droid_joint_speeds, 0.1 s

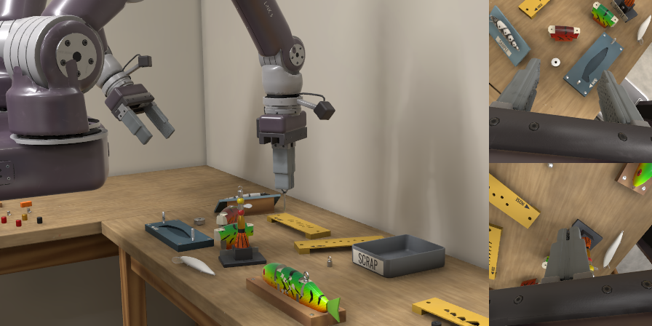R joints -20 44 11 90 -1 36 -106, 479 -37 153, -1 -1 -100, -80 -60 1, 2. L joints 53 28 29 100 55 55 26, 371 353 200, 41 -57 -71, -82 -58 -1, 71. Torso joints 856. Base. Camera -142 -1259 446, 40 90 -18, 91 -41 -3

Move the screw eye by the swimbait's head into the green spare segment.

[-0.48, 0.36, -0.17, -0.56, -0.02, 0.33, 0.63, 1.00, 0.00, -0.01, 0.00, 0.01, 0.00, 0.00, 0.00, 0.24, 0.000, 0.000, 0.000, 0.00]
